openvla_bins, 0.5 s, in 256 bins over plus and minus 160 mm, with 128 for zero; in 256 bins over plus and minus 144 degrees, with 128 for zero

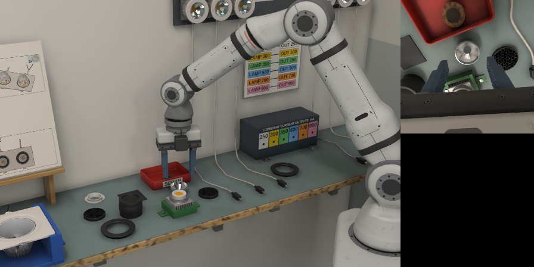R -57 100 1479, 0 93 38, 97 -8 22, 60. Camera 724, 0 -92 -38

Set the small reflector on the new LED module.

128 133 132 128 127 128 139
